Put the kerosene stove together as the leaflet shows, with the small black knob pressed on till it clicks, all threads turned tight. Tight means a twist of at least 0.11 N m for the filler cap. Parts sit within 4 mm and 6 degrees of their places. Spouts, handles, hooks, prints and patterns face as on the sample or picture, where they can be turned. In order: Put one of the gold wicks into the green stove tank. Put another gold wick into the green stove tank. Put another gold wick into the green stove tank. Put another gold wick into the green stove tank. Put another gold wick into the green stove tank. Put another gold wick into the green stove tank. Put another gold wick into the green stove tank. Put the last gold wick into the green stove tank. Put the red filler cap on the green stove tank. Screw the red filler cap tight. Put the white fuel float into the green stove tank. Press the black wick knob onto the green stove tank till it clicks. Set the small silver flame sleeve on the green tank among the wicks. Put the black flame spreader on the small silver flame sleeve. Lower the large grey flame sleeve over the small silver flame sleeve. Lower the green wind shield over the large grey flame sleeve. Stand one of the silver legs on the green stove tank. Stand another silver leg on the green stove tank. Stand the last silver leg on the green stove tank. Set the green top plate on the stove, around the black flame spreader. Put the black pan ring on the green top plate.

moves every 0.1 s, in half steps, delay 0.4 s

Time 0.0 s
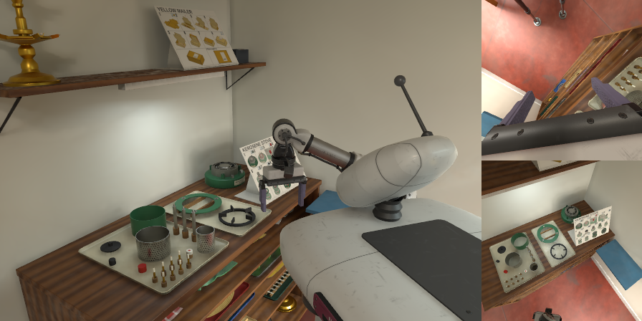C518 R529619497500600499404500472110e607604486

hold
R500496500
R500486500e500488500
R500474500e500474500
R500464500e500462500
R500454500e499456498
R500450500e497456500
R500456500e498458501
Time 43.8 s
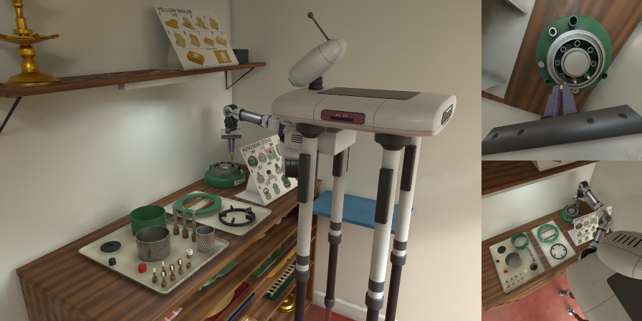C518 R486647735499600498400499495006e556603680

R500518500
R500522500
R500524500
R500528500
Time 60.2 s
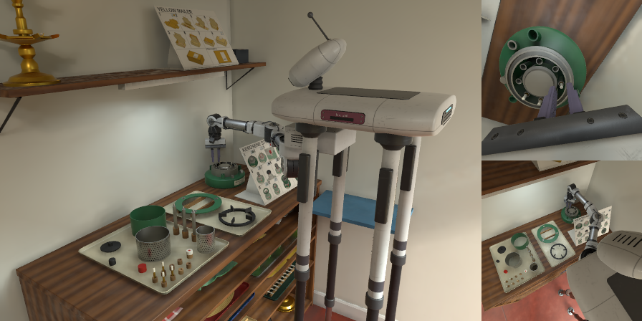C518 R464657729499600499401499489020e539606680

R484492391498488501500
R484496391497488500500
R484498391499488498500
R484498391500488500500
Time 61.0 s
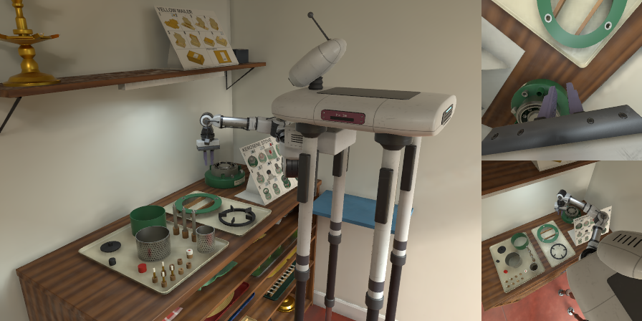C518 R457649686500600500404500472020e546600680

R484496391500488500500
R486496393497490500500
R486496393497490500500
R486496393500488500500
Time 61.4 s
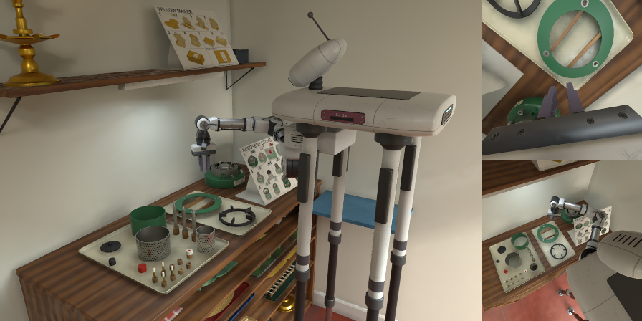C518 R454648662500600500407500464020e541599679

R484496391500488500500
R484498391500488500500
R486498393500488500500
R487500391498488501500
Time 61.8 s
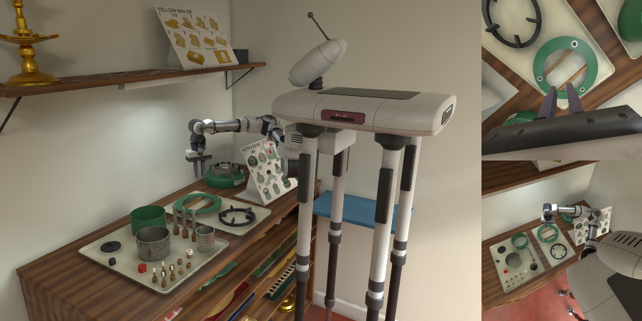C518 R450647639500600499410500456020e531597677

R486500390497488500500
R484500391499488498500
R484502394500488500500
R486504393500488500500
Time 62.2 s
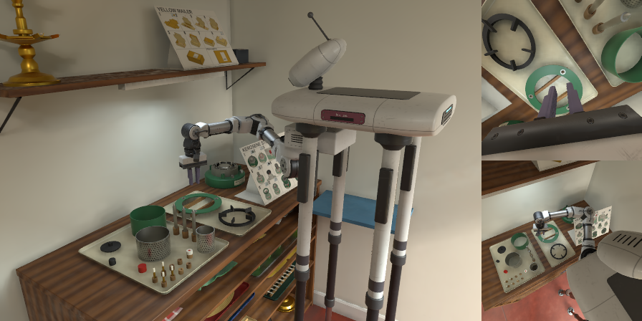C518 R447646616500600500415500448020e516594671

R486506393498488501500
R484506391498488501500
R484510391500488500500
R484512391500488500500
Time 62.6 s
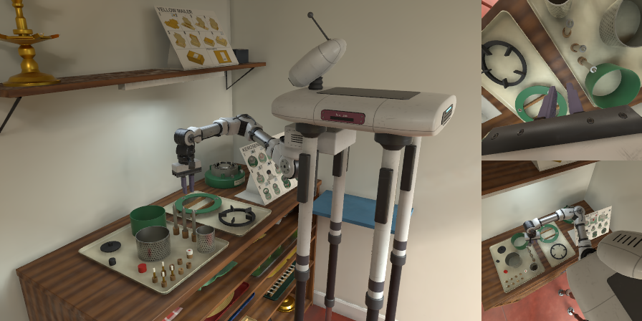C518 R443647592501600500420501441020e500592661

R484514394498488501500
R486516396498488501500
R486518396500488500500
R484522394500486500500
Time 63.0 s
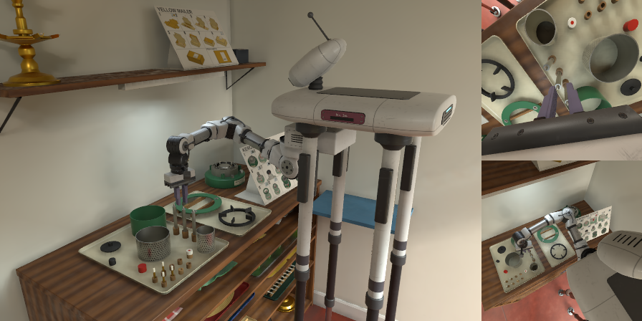C518 R439648568501600500425501433020e484592645

R484528394498486501500
R485532398498486501500
R485540401498488501500
R485550407500488500500
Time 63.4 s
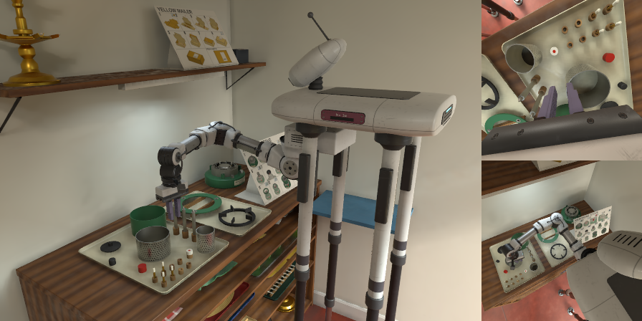C518 R436652545501600500432501427020e472594627

R489558427500488500500
R494560457498492501500
R497556484498496501500
R497548497
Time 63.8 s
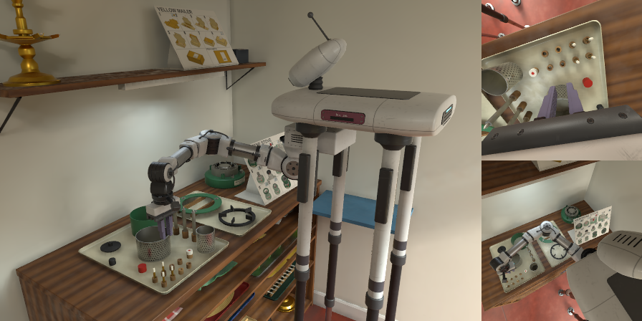C518 R432659523501600500439501420020e465599606

R499534498
hold
hold
hold
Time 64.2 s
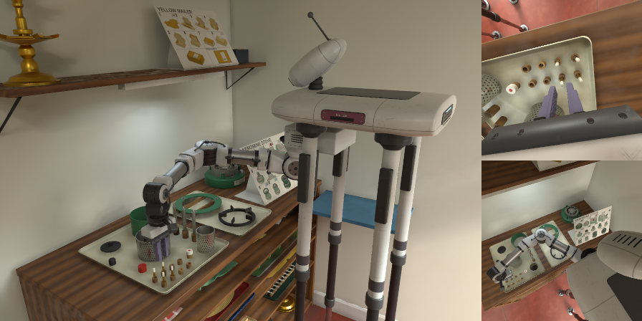C518 R430671512501600500444501417020e463606595

R500500500
R500500500500500500480
hold
hold
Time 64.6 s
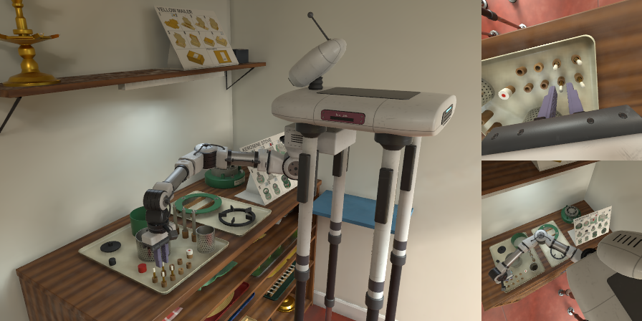C518 R430676512501600500445501417020e462608595

hold
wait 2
R500488500
R500466500
R502446511500502500500
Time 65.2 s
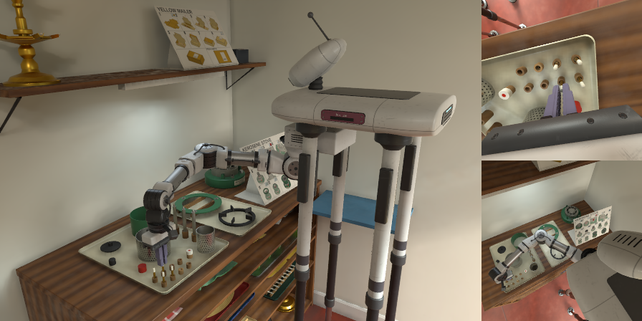C518 R430676512501600500445501417006e462608595

R505434530500506500500
R509430553500510500500
R515432572500510500500
R519440585500510500500
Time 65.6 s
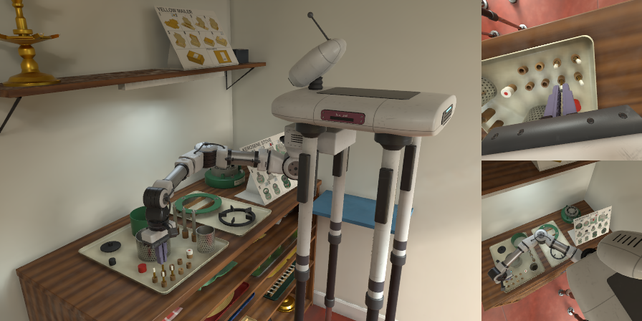C518 R430672512501600500445500417006e463606595

R520448592502510499500
R519454595502508499500
R521458596502508499500
R522464598500510497500
